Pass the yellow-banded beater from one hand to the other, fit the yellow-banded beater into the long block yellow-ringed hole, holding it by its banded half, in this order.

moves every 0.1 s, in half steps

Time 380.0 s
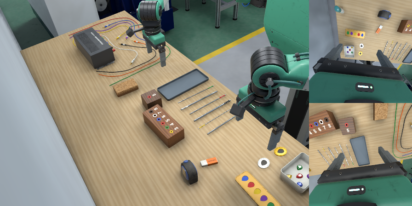C544 R479676499499600500452500588110e507633587 L548654374500600500452500588110e641611360

R502498501 L502498501
R512502495
R529506484500500500492
R550514471
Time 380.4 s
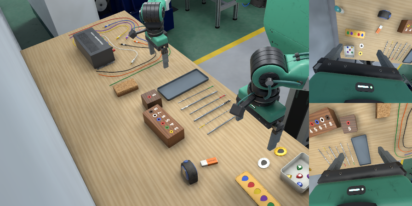C544 R483677497499600500452500588102e506634586 L548654374500600500452500588110e641611360

R570520461500498500483
R579524457
R581526453500498500488e492504461
R581528453 L504498502
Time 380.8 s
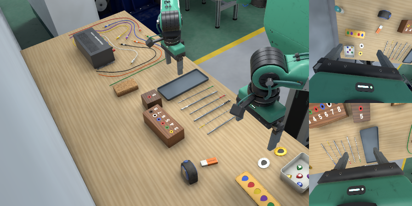C544 R499683487499600500451499587080e505635580 L548654374500600500452500588110e640611360

R580530455500498500488
R579532457
R577536456498496499486
R576538457
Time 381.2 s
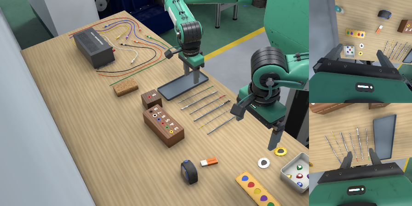C544 R516691476499600500449500586054e503638570 L548654374500600500452500588110e641611360

R576540457501498498485e496514441
R573544458501498498500
R571548459500496500482
R569554462
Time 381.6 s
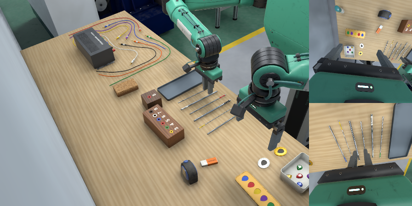C544 R531701467499600501447499585021e503642556 L548654374500600500452500588110e641611360

R566558463498498499500 L501498503
R559562468498496499497
R548564474
R536558481
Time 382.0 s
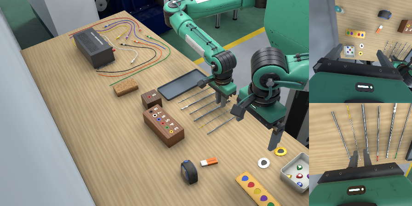C544 R543715460500600500446500584018e504650544 L548654374500600500452500588110e641611360

R523544487
R514528496
hold
hold
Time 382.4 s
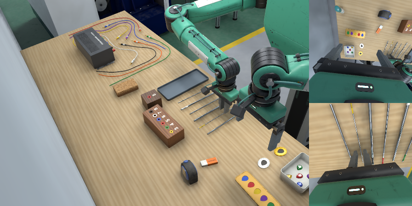C544 R545720459500600500446500584018e505655541 L548654374500600500452500588110e641611360

hold
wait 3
R500496504
Re500494500
R501498503
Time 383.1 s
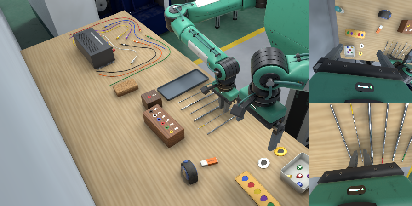C544 R545720459500600500446500584018e505654541 L548654374500600500452500588110e641611360

hold
hold
R501504503500498500500
R501508503
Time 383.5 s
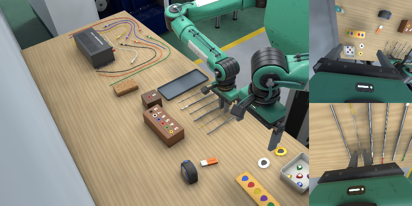C544 R545721459500600500445500584018e505654541 L548654374500600500452500588110e641611360

R499510502
R500510500
R502510501
R501510503
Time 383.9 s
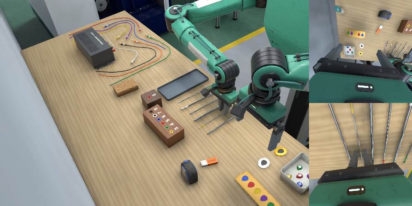C544 R545723458500600500445500583018e505655541 L548654374500600500452500588110e641611360

R501510503
R501510503
R501510503
R501510503
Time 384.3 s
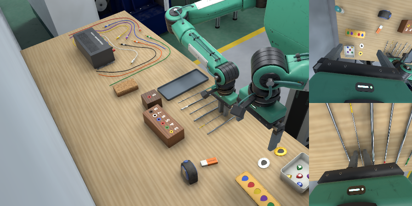C544 R545726459500600500445500583018e506657541 L548654374500600500452500588110e641611360

R501508503
R501498503
hold
hold
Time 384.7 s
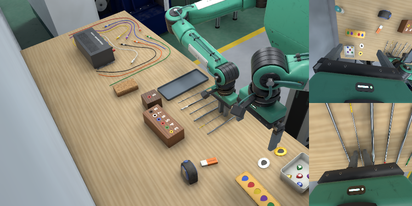C544 R545726459500600500445500583018e506657541 L548654374500600500452500588110e641611360

hold
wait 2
R501498503500500500482
hold
hold
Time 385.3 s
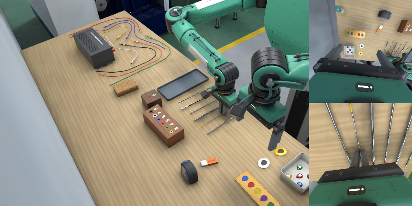C544 R545726459500600500445500583002e506657541 L548654374500600500452500588110e641611360

hold
hold
hold
R500490500 L493492512500494500500
R499480502497500501500 L481486522500486500500
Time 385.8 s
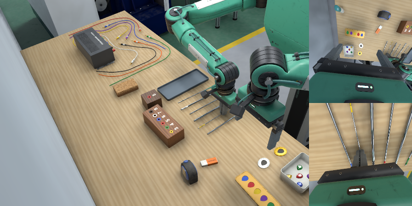C544 R545724458500600500445500583002e506657541 L547653375500600501449499586110e640611360

R497466501495500504500 L466478536500476500500
R494456499492500510500 L457470549500468500491
R489450496488500518500 L454468555498466499500
R483450493484500525500 L454470555497464501484e445472534
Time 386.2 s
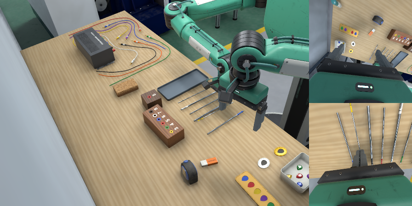C544 R543715457490599493445500583002e505652542 L538647385500600500431500572093e630606365

R481452489482500529500 L457472554499464502500e448472536
R479454488482500529500 L459474553500464500491e448476536
R477454487482500529500 L461478550500464500500e451480535
R475456487481500526500 L461478550499466502492
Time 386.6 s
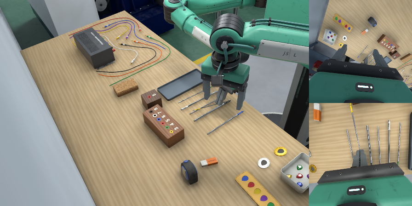C544 R538705454469593480445500583002e504644542 L529643395500600500414500551076e620600373

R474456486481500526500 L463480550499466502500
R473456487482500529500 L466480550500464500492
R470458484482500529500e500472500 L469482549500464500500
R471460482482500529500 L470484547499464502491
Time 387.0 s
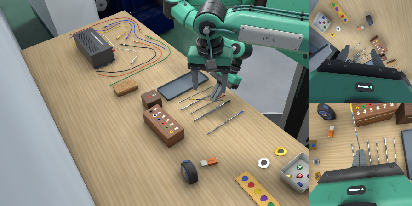C544 R531696451451581468445500583002e505639542 L521639406500600500403500526059e611597380

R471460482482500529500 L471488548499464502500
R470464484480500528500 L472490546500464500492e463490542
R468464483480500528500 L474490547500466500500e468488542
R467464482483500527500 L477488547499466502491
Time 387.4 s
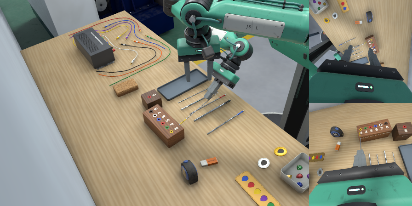C544 R524689447436564458445500583000e505636542 L515637416500600500400500499042e605593388

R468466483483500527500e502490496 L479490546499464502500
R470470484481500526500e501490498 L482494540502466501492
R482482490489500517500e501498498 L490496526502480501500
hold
